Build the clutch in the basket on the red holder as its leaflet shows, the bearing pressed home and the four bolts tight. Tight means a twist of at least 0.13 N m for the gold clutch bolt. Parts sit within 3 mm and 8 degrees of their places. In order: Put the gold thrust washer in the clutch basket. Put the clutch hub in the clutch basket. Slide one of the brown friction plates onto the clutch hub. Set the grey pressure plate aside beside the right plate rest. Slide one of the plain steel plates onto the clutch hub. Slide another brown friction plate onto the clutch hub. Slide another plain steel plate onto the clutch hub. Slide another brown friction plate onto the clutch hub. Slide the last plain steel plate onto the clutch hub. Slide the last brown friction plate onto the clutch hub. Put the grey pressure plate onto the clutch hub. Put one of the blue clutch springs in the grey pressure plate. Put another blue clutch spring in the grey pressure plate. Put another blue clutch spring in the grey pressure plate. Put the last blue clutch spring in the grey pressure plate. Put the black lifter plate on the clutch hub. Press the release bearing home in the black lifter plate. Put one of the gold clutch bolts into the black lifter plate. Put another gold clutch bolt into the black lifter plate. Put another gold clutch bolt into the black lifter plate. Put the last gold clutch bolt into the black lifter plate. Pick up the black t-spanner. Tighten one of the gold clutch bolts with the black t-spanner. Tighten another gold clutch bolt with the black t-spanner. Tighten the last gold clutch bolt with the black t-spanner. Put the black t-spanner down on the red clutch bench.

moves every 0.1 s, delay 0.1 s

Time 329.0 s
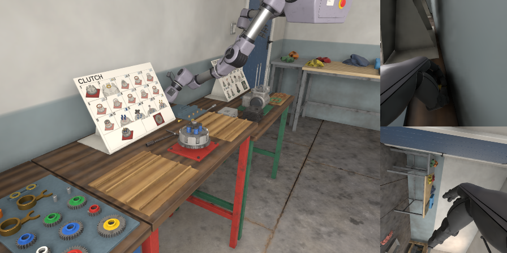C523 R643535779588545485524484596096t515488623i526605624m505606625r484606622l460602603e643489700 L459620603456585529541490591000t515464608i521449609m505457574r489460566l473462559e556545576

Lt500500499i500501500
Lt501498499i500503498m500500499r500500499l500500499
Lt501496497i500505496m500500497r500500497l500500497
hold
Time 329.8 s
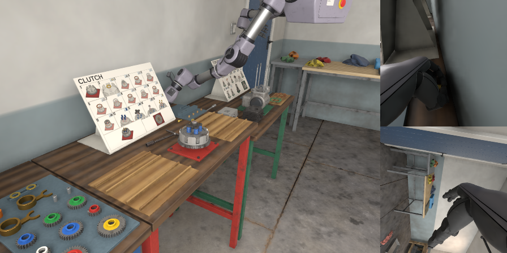C523 R643535779588545485524484596096t515488623i526605624m505606625r484606622l460602603e643489700 L459620603456585529541490591000t515464608i521449610m505456569r489460561l473462555e556545576

Lt500497499
L502500499499500499500
L504500497499500497500
L505500496499500496500
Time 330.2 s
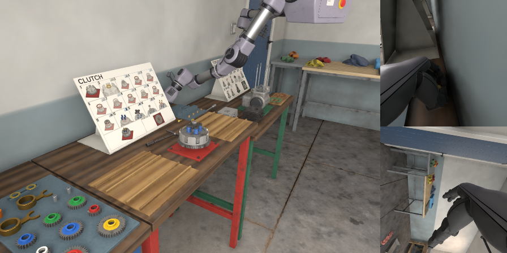C523 R643535779588545485524484596096t515488623i526605624m505606625r484606622l460602603e643489700 L460620603457586528541490591000t515464608i521449610m505456567r488459560l473461554e557545576

L505499496498500496500
L505499497498500496500
L505500498498500497500t501498499m500500501l500500501
L503500498499500498500t500499500i500501500m500500501l500500501
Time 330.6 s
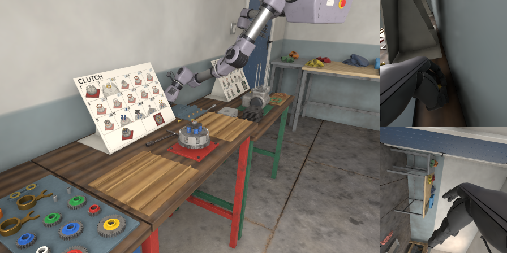C523 R643535779588545485524484596096t515488623i526605624m505606625r484606622l460602603e643489700 L462620601462589526540490591000t515464608i521449610m505456567r488459560l473461554e557546574

Lt500501500i500499500m500500499l500500499
Lm500500499l500500499
Lt500502500i500498500
Lt500503500i500495500m500500502r500500502l500500502
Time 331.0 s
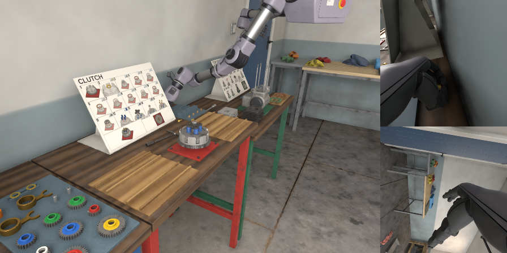C523 R643535779588545485524484596096t515488623i526605624m505606625r484606622l460602603e643489700 L463620600463589526540490591000t515464608i521448610m505456567r488459560l473461554e557546574

Lt500506500i501491500m500500505r500501504l500501504
Lt500507500i501490500m500500506r500501504l500501504
Lr500501503l500501503
Lt500501500m500500503r500500502
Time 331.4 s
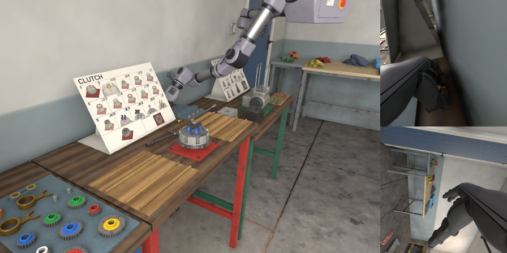C523 R643535779588545485524484596096t515488623i526605624m505606625r484606622l460602603e643489700 L463620601463589526540490591009t515471608i522439610m505457572r489460564l473462558e557546574

Lr500500502l500500501
Ll500500501
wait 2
L502499499499503498500
L504498497498506496500
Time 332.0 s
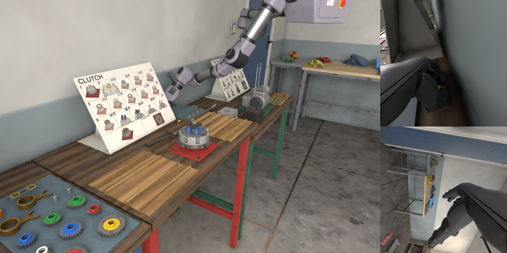C523 R643535779588545485524484596096t515488623i526605624m505606625r484606622l460602603e643489700 L463620601464590526541490591009t515471608i522437610m505457574r489460566l473462559e557546574

L504498496497507495500
L504499496497507495500
L504500497498505496500
L503501498499503498500
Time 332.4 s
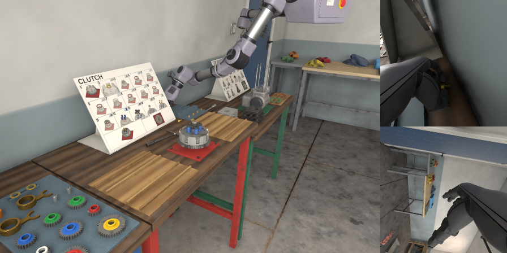C523 R643535779588545485524484596096t515488623i526605624m505606625r484606622l460602603e643489700 L465619599473593525549491587009t515471608i522437610m505457574r489460566l473462559e557546570

L502501499
hold
hold
Lt501499500i500502500
Lt500495500i499505500
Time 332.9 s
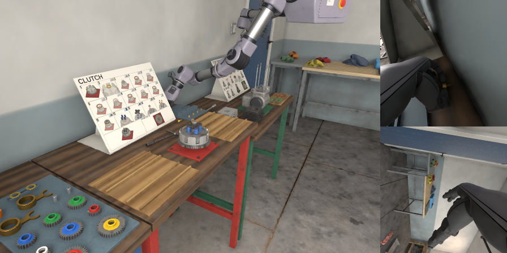C523 R643535779588545485524484596096t515488623i526605624m505606625r484606622l460602603e643489700 L466620599474593525550491586009t515471608i522437610m505457574r489460566l473462559e558546568

hold
Lt500496500i500505500
Lt500498500i499505500
Lt500498500i499505500
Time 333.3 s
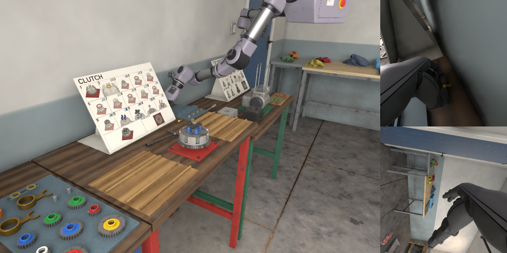C523 R643535779588545485524484596096t515488623i526605624m505606625r484606622l460602603e643489700 L466620599474593525550491586002t515466608i522443610m505457574r489460566l473462559e558546568

Lt500502499i500501499
Lt501499499i500502498m500500499r500500499
Lt501495497i500504496m500500497r500500497l500500498
Lt501493497i499505497
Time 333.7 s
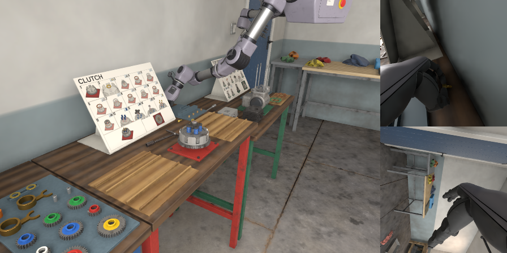C523 R643535779588545485524484596096t515488623i526605624m505606625r484606622l460602603e643489700 L466620599474593525550491586001t515467608i522445609m505457574r489460566l473462559e558546568

Lm500500497r500500497l500500497
Lt502493497i500506497m500500497r500500497
Lm500500497l500500498
Lm500500497r500500497l500500498
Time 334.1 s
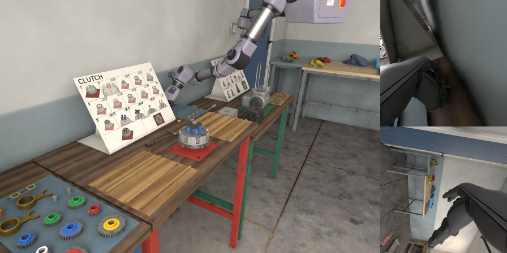C523 R643535779588545485524484596096t515488623i526605624m505606625r484606622l460602603e643489700 L466620599474593525550491586001t515466608i522445609m505457569r489460561l473462556e558546568

Lm500500497l500500498
L500499500m500500497r500499497l500499498
L500495500
L500489500m500500497r500499498l500499498
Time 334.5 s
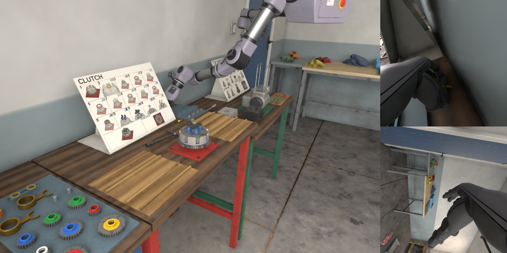C523 R643535779588545485524484596096t515488623i526605624m505606625r484606622l460602603e643489700 L466619599474593525550490586001t515466608i522445609m505457566r488459558l473462554e558546568

L500480500
L500471499
L501462498m500499499r500499499l500499499
L505460496
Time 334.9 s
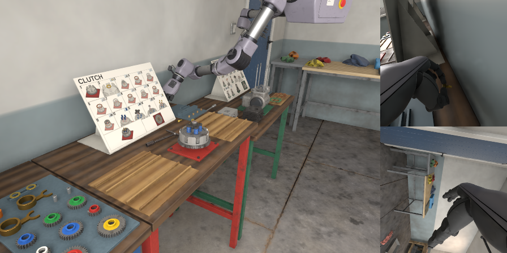C523 R643535779588545485524484596096t515488623i526605624m505606625r484606622l460602603e643489700 L466609598474593525550491586001t515466608i522445609m505457563r488458557l473461552e557545563

L519468488
L533480479
L534491478
L526495484
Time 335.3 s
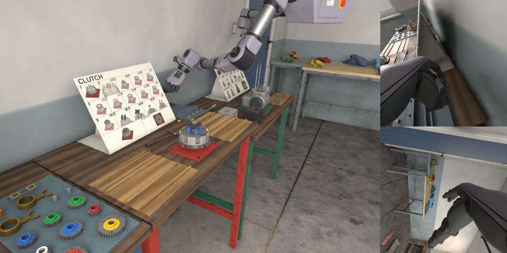C523 R643535778588545485524484596096t515488623i526605624m505606625r484606622l460602603e643489700 L476597592474593525550491586001t515466608i522445609m505456563r488458556l472460551e559542547

L513497492
L504500497
hold
hold
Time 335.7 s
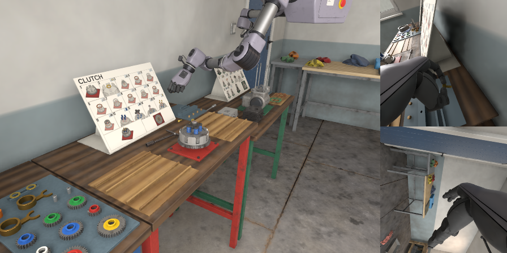C523 R643535779588545485524484596096t515488623i526605624m505606625r484606622l460602603e643489700 L481596589474593525550491586001t515466608i522445609m505456563r488458556l472460551e561540539

B499500501
L500500500 B494500510
B486500526
B476500544
B469499556
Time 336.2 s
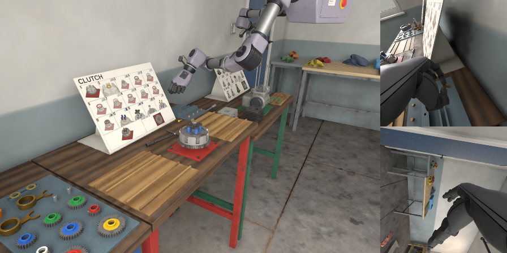C523 R638535777589545488521483596096t515488623i526605624m505606625r484606622l460602603e641489697 L482596582473593525547490588001t515466608i522445609m505456563r488458556l472460551e564540533

B465499563
B466499562
B470499555
B477499542
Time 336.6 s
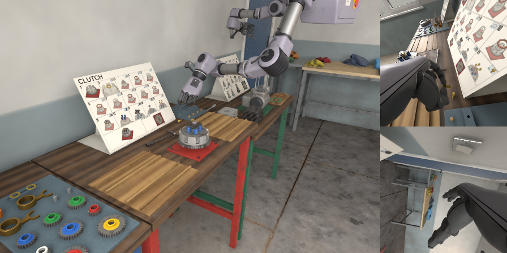C523 R614535759589545504503484599096t515488623i526605624m505606625r484606622l460602603e630490682 L496596539470593519531490595001t515466608i522445609m505456563r488458556l472460551e585540507

B486499525
hold
hold
hold
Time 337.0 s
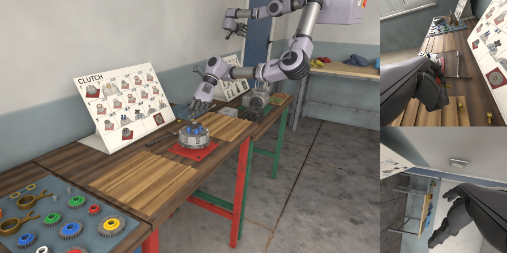C523 R604535749589545512495484599096t515488623i526605624m505606625r484606622l460602603e627490675 L505596520468593517523490597001t515466608i522445609m505456563r488458556l472460551e597539496

hold
hold
hold
hold
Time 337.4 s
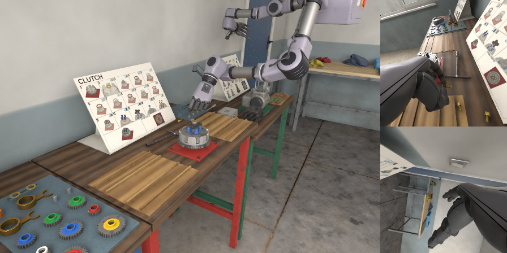C523 R604535750589545512495484599096t515488623i526605624m505606625r484606622l460602603e627489675 L504596522468593517523491597001t515466608i522445609m505456563r488458556l472460551e596540497

L504497492494503498500
L508495482488505495500
L512492472482508493500
L514489467478510492500
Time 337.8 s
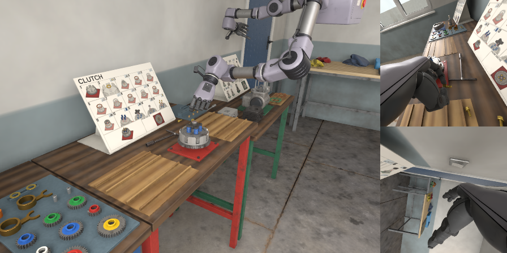C523 R604535750589545512495484599096t515488623i526605624m505606625r484606622l460602603e627489675 L507595516473596507527501596001t515466608i522445609m505456563r488458556l472460551e597539495

L517488463475511490500
L516487462474512489500
L514487461474512488500
L511488463475512488500
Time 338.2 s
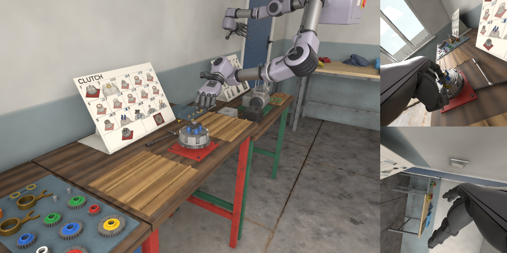C523 R604535750589545512495484599096t515488623i526605624m505606625r484606622l460602603e627489675 L514589499486596475546529584001t515466608i522445609m505456563r488458556l472460551e599534488

L508490464475513487500
L504493465476514486500
L498498467477514485500
L492502471479514484500
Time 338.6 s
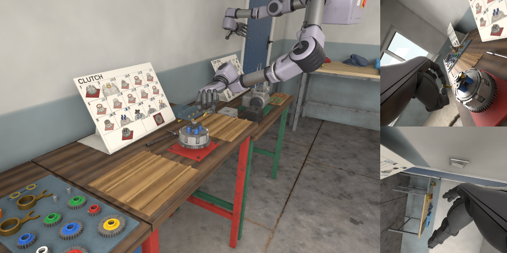C523 R604535750589545512495484599096t515488623i526605624m505606625r484606622l460602603e627489675 L517585482496582444568544559001t515466608i522445609m505456563r488458556l472460551e601529481

L486506479481512483500
L481509486483510482500
L482509496488507484500
L486507503492503488500
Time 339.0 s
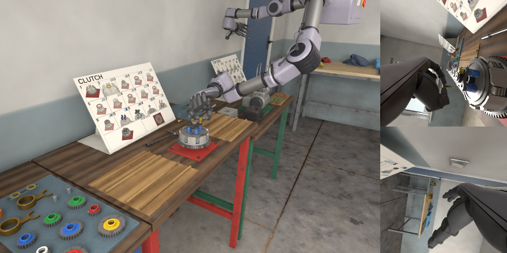C523 R604535750589545512495484599096t515488623i526605624m505606625r484606622l460602603e627489675 L511587473504564424587536535001t515466608i522445609m505456563r488458556l472460551e599531484

L493504504496501494500
hold
hold
hold
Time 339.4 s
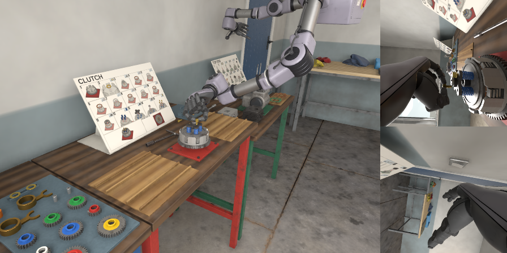C523 R604535750589545512495484599096t515488623i526605624m505606625r484606622l460602603e627489675 L509588474508560420590530532001t515466608i522445609m505456563r488458556l472460551e596535490

L499500500
hold
hold
L499500499
L498501499
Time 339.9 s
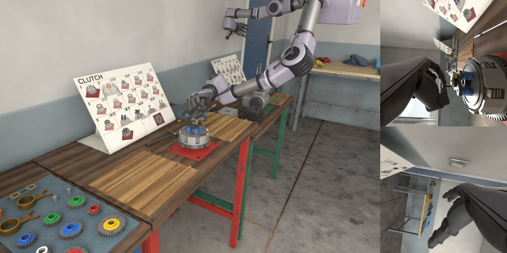C523 R604535750589545512495484599096t515488623i526605624m505606625r484606622l460602603e627489675 L509588474508560420590530532001t515466608i522445609m505456563r488458556l472460551e596535490

L499502499
L500504500
L500505500
L500505500
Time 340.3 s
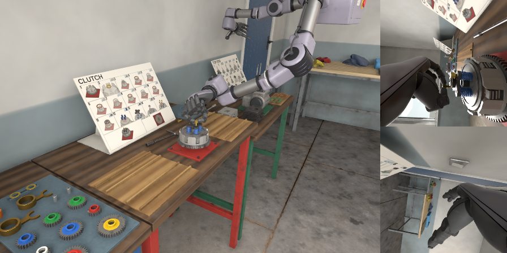C523 R604535750589545512495484599096t515488623i526605624m505606625r484606622l460602603e627489675 L508590474508560420590530532001t515466608i522445609m505456563r488458556l472460551e596535490

L500505500
L500505500
L500505500
L500504500499501501500
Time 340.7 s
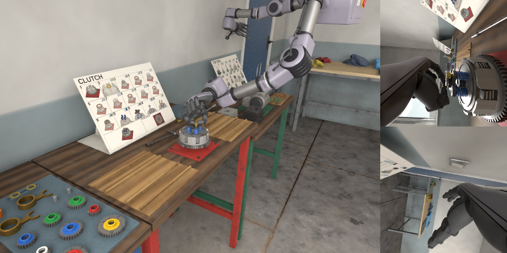C523 R604535750589545512495484599096t515488623i526605624m505606625r484606622l460602603e627489675 L508592474508560420590530532001t515466608i522445609m505456563r488458556l472460551e596537492

hold
L500501500500500500500
hold
hold
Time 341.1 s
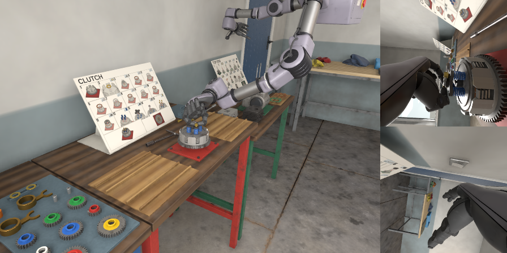C523 R604535750589545512495484599096t515488623i526605624m505606625r484606622l460602603e627489675 L508593474507559420590531531001t515466608i522445609m505456563r488458556l472460551e597537493

hold
Lt502494498i500505498
Lt501498499i500502499
Lt500501500i500499500
hold
Lt500501500i500498500
Lt500502500
Lt500503500i500497500
Lt500504500i500496500m500500501
Lt500502500i500495500m500501505r500502505l500501504
Lt501500500m500500506r500503506l501502505
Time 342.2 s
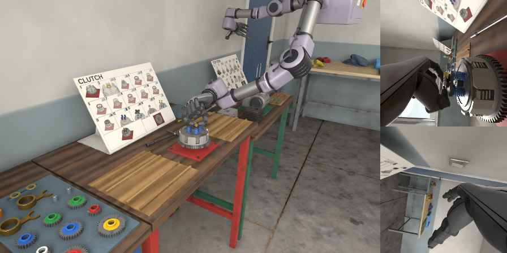C523 R604535750589545512495484599096t515488623i526605624m505606625r484606622l460602603e627489675 L508593474507559420590531531008t515471608i522440609m505456563r488458556l472460551e596537493

Lm500500506r500502507l501502506
Lm500500506r500500505l500501504
Lm500501505l500500503
Lr500500502
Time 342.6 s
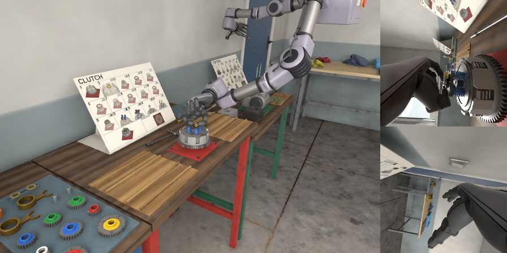C523 R604535750589545512495484599096t515488623i526605624m505606625r484606622l460602603e627489675 L508593474507559420590531531008t516470608i522438609m505456572r489460564l473462558e596537493

Lm500500502
L500498500r500500501
L500492503
L499485506
L498479510501501499500
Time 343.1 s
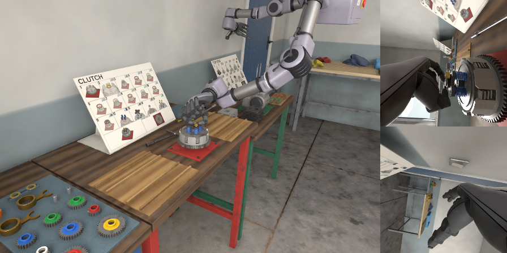C523 R604535750589545512495484599096t515488623i526605624m505606625r484606622l460602603e627489675 L508591474507559420590531531008t516470608i522438609m505457574r489460566l473462559e596537492

L496478515502504497500
L490489528506510493500
L484502542510516488500
L480507550514520487500
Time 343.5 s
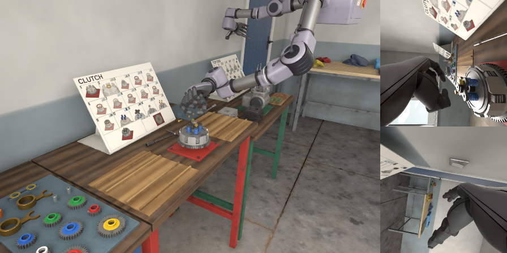C523 R604535750589545512495484599096t515488623i526605624m505606625r484606622l460602603e627489675 L506584482504563422594525525008t516470608i522438609m505457574r489460566l473462559e595534489

L478505552517521487500
L479504552519521487500
L480505553521521487500
L484507552522521485500
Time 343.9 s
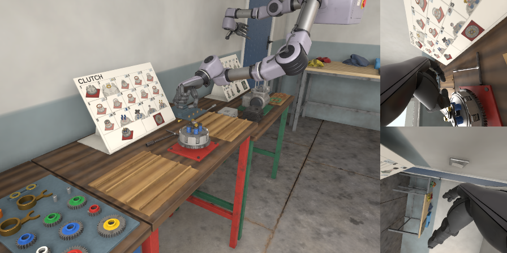C523 R604535750589545512495484599096t515488623i526605624m505606625r484606622l460602603e627489675 L496587504497579439600503498008t516470608i522438609m505457574r489460566l473462559e591534491

L488509548523521485500
L491512544525520485500
L494515541526519485500
L495519536527517487500
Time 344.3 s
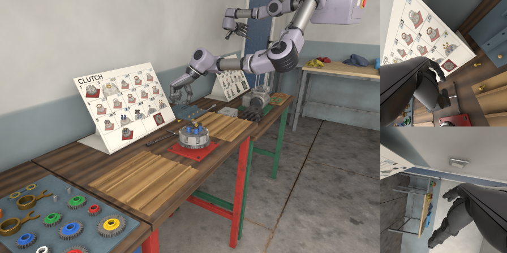C523 R604535750589545512495484599096t515488623i526605624m505606625r484606622l460602603e627489675 L491592527502595468593487466008t516470608i522438609m505457574r489460566l473462559e583531494

L496523530529515489500
L496528522531512493500
L495531515531507498500
L496531507526501502500
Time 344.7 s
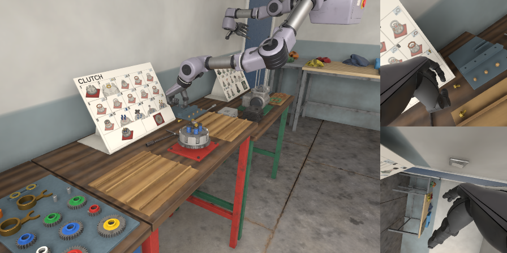C523 R604535750589545512495484599096t515488623i526605624m505606625r484606622l460602603e627489675 L490601542514599506580492441008t516470608i522438609m505457574r489460566l473462559e576530499

L497528501519496505500
L498519498510496504500
hold
L500501500501499500500
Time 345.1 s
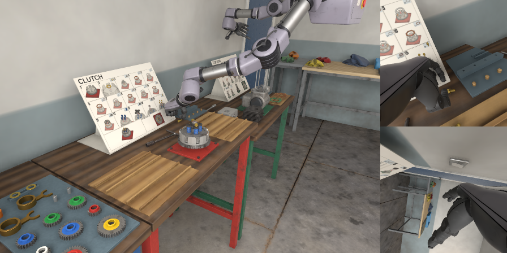C523 R604535750589545512495484599096t515488623i526605624m505606625r484606622l460602603e627489675 L488612544509594534581513442008t516470608i522438609m505457574r489460566l473462559e572531505

hold
hold
L501507501499501500500
L501514502
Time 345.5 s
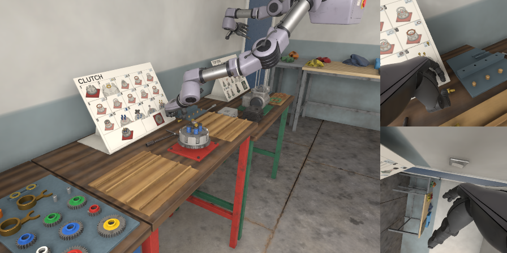C523 R604535750589545512495484599096t515488623i526605624m505606625r484606622l460602603e627489675 L488613544509593535581514443008t516470608i522438609m505457574r489460566l473462559e572531505

L501516503
L501513502
L500508501
L500504500
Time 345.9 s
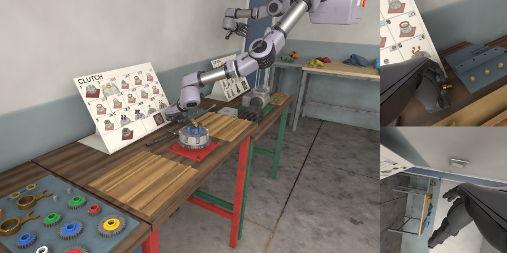C523 R604535750589545512495484599096t515488623i526605624m505606625r484606622l460602603e627489675 L489619545509593534581513442008t516470608i522438609m505457574r489460566l473462559e570532511

L500502500
hold
hold
Lt500498500i500501500
Lt500495500i500505500
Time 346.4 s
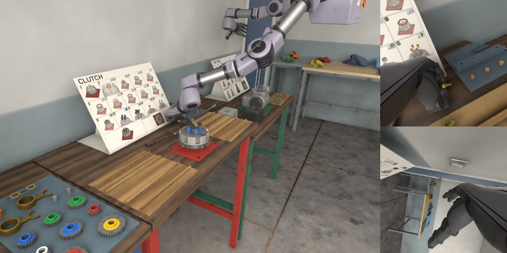C523 R604535750589545512495484599096t515488623i526605624m505606625r484606622l460602603e627489675 L489620545509593534581513442008t516470608i522438609m505457574r489460566l473462559e569532512

hold
Li500505500
Lt500498500i500505500
Lt500498500i500503500
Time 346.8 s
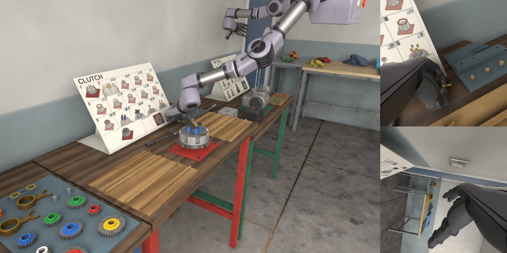C523 R604535750589545512495484599096t515488623i526605624m505606625r484606622l460602603e627489675 L489620546509594534581513442001t516465608i522443610m505457574r489460566l473462559e569532513

Lt500501500i500501499
Lt500498498i500503497m500500498r500500498l500500499
Lt501495497i500505496m500500497r500500497l500500497
Lm500500497
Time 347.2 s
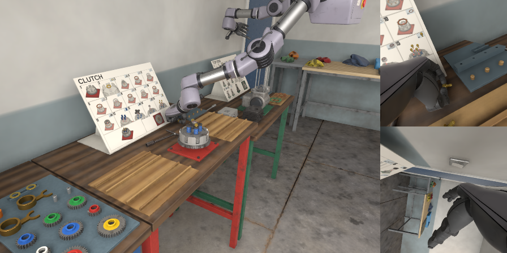C523 R604535750589545512495484599096t515488623i526605624m505606625r484606622l460602603e627489675 L489620545509594534581513442000t515466608i522445609m505457573r489460565l473462559e569532513

Lt501493497i499506498m500500497r500500497
Lm500500497r500500497l500500498
Lm500500497l500500498
Lm500500497r500500497l500500498
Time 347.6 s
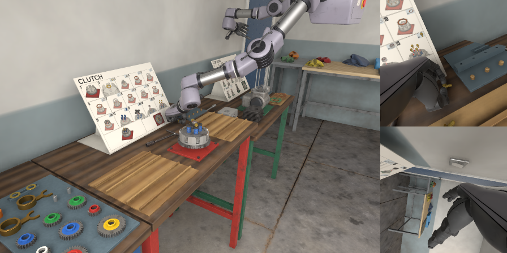C523 R604535750589545512495484599096t515488623i526605624m505606625r484606622l460602603e627489675 L489620546509594534581513442000t515466608i522445610m505456569r489460561l473462556e569532513

Lm500500497l500499498
hold
L500496500t502495498i500504498m500500497r500499498l500499498
L500489500t501497499i500502499m500499498
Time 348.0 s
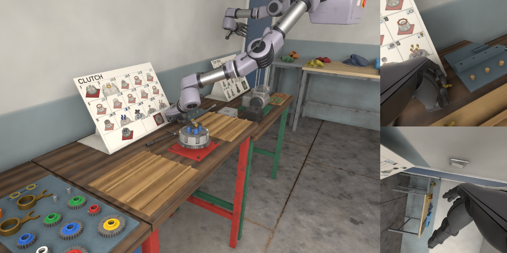C523 R604535750589545512495484599096t515488623i526605624m505606625r484606622l460602603e627489675 L489619546509594534581513442000t515466608i522445610m505456566r489460559l473461553e569532513

L500480499m500499500r500498500
L500474499500501501500r500499501l500500501
L498475499497502502500m500500502
L495478498491503505500t501496498i500503498
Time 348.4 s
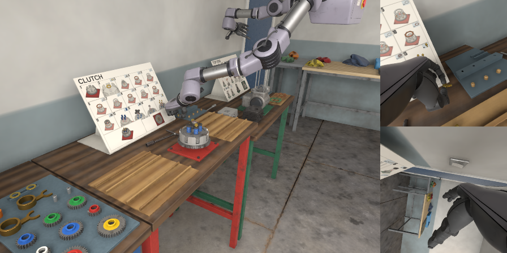C523 R604535750589545512495484599096t515488623i526605624m505606625r484606622l460602603e627489675 L489611545509594533580513441001t515466608i522445610m505455565r488458558l473461553e573531504

L493478495484505508500
L494477491478506511500t501495498i500504498
L498476485474503514500m500500499
L505476481472500516500t501494498i499505498r500500499l500499499
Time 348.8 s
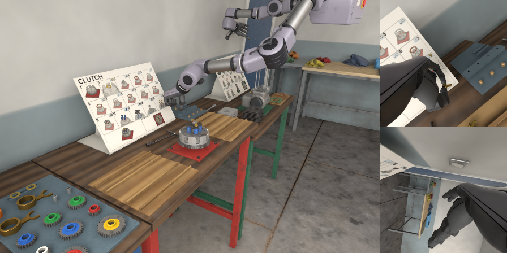C523 R603535750589545512495484599096t515488623i526605624m505606625r484606622l460602603e627489675 L485601541497600507574507433001t515466608i522445610m505456566r488458558l473461553e576530497

L515479476473497517500m500500498
L522483473475493518500t501493497i499507496m500500498r500499498l500499498
L528487467478490520500t502492497
L532490462480489521500m500499498
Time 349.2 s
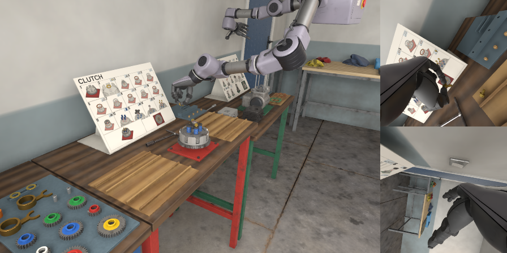C523 R604535750589545512495484599096t515488623i526605624m505606625r484606622l460602603e627489675 L492592529474591469578501438000t515465609i522445610m505456564r488457557l472460552e588529487

L533493457481488522500
L532496454483488523500
L528499452484490523500
L524501448484492524500
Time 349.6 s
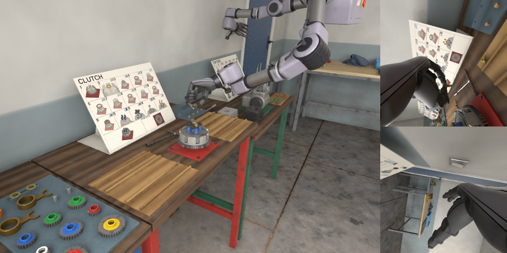C523 R604535750589545512495484599096t515488623i526605624m505606625r484606622l460602603e627489675 L504587510455568442585514450000t515465609i522445610m505455563r488457556l472460551e602526478

L519503446483494524500
L513505449483496523500
L508506456484498519500
L503505467487499514500
